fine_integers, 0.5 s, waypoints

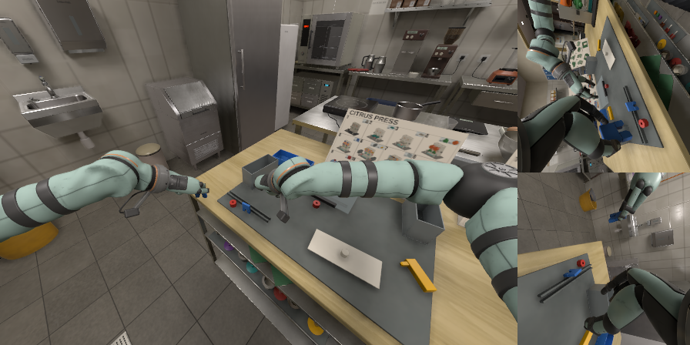R 542 -14 158, 44 -23 -87, 50 87 2, 29, tips 12 11 105, 13 68 106, 5 37 62. L 510 191 193, 64 0 -77, 0 100 0, 17, tips 13 -18 104, 14 -59 105, 5 -37 53. Base. Camera 157 4 548, 78 3 -63, 3 -100 0
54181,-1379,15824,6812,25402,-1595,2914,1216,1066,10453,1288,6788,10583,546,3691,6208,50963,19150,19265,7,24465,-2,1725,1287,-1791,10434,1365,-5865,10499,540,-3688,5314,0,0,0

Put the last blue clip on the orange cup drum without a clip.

57230,6832,10114,6201,23794,-2275,2850,1229,1009,10453,1334,6794,10583,545,3692,6219,50981,19204,19240,16,24467,-14,265,1587,-3791,9934,1465,-4065,9999,540,-3788,5214,14,10,2
